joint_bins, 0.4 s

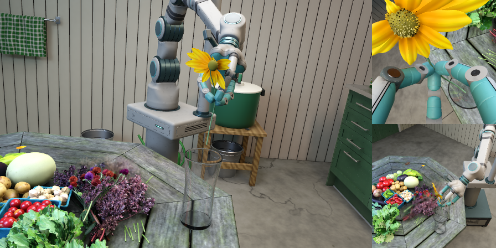R joints -72 5 15 97 -65 34 -122, 404 624 1146, 68 43 -60, -18 -69 -70, 1, tips 0 -9 178, 10 6 178, -9 5 178. Camera 1110 1178 1365, -69 -64 -32, -70 71 10

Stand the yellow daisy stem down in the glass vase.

128 127 132 130 121 126 136 0 128 128 128 128 128 128 128 128 128
